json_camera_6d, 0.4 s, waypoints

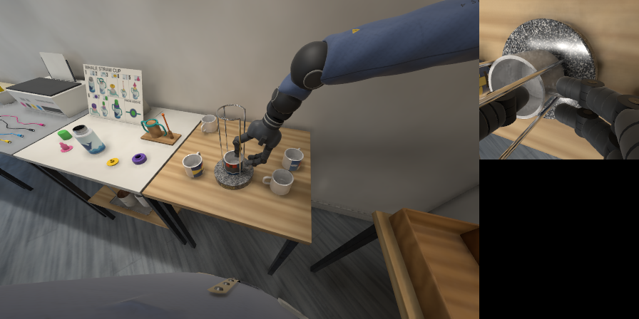R 34 -5 615, -34 59 73, 90 44 6, 27, tips 0 -43 177, 15 6 175, -15 6 175. Camera 1331, 0 -70 -72
{"arm": {"position": [0.034, -0.005, 0.615], "rotation": [0.284, -0.675, 0.681, 0.895, 0.441, 0.063], "gripper": 0.027, "thumb": [0.000, -0.043, 0.177], "index": [0.015, 0.006, 0.175], "middle": [-0.015, 0.006, 0.175]}}

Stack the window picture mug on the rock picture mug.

{"arm": {"position": [0.105, -0.015, 0.566], "rotation": [0.380, -0.649, 0.659, 0.864, 0.504, -0.002], "gripper": 0.026, "thumb": [0.000, -0.042, 0.177], "index": [0.015, 0.006, 0.176], "middle": [-0.015, 0.006, 0.175]}}
